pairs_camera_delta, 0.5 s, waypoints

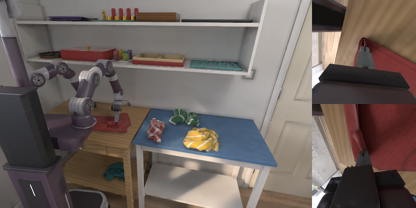R -303 129 1330, -5 100 -1, -3 1 100, 3. L -572 150 1323, -6 100 -3, -6 2 100, 2. Base. Camera 1537, 1 -91 -42

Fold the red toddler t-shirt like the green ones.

R: position x=+1 y=+20 z=+20 rotation rx=+0.2 ry=-6.6 rz=+0.0 grip=-3 | L: position x=+0 y=+7 z=+7 rotation rx=-1.3 ry=-9.2 rz=+0.3 grip=-2 | base forward=+0 left=+0 turn_left=+0.0
